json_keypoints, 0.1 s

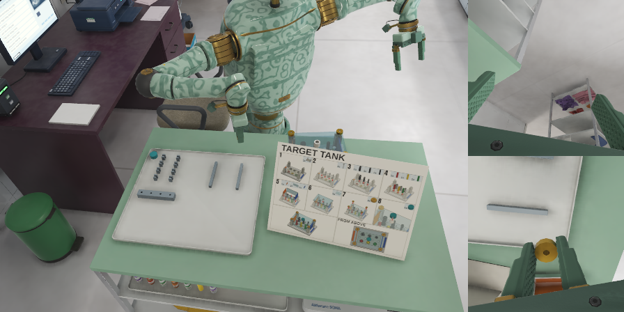R 353 -328 163, 0 -1 -100, -94 35 -1, 24. L 428 378 231, 38 0 -92, 0 100 0, 110. Base. Camera 1189 -738 1056, -62 28 -73, 49 87 -8
{"right": {"points": [352.2, -327.7, 282.5, 373.2, -336.1, 162.6, 332.0, -320.9, 162.4]}, "left": {"points": [381.8, 377.9, 341.8, 427.6, 442.8, 230.9, 428.0, 312.8, 231.1]}, "base": [0.0, 0.0, 0.000]}

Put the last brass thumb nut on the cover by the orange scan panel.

{"right": {"points": [381.4, -283.6, 282.5, 391.5, -285.7, 162.5, 372.1, -280.8, 162.4]}, "left": {"points": [381.8, 378.4, 341.8, 427.7, 443.0, 230.8, 428.1, 313.1, 231.3]}}
